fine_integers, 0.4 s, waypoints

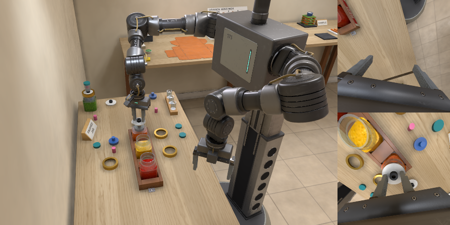R 507 -211 1001, 0 0 -100, 75 -66 0, 34. L 430 311 1093, 0 0 -100, -68 73 0, 110. Base. Camera 889 882 1832, -37 -74 -57, -90 44 1
50657,-21098,100139,-28614,-12955,-61,3380,42970,31063,109261,-11510,29222,1,11000,0,0,0

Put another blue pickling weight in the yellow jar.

50682,-21133,102722,-28610,-12957,-49,3380,42966,31048,109281,-11509,29223,2,11000,-18,-1,-3
